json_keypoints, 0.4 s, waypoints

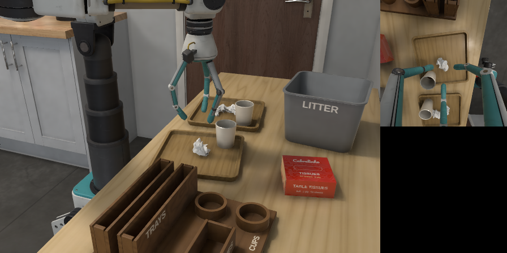R 489 -292 115, -1 0 -100, -89 46 1, 62, tips 0 -37 199, 32 19 199, -32 19 199. Base. Camera 778 -1090 497, -33 84 -44, 93 36 -1
{"arm": {"points": [490.1, -291.9, 235.3, 525.6, -310.5, 115.1, 453.3, -272.7, 115.5], "thumb": [0.0, -36.9, 199.3], "index": [32.4, 18.5, 199.3], "middle": [-32.4, 18.6, 199.3]}, "base": [0.0, 0.0, 0.000]}

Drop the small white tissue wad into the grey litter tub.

{"arm": {"points": [490.8, -293.8, 181.7, 526.8, -312.1, 61.4, 453.7, -274.6, 61.9], "thumb": [0.0, -37.1, 199.3], "index": [32.7, 18.8, 199.3], "middle": [-32.7, 18.8, 199.3]}, "base": [-0.1, -0.1, 0.000]}
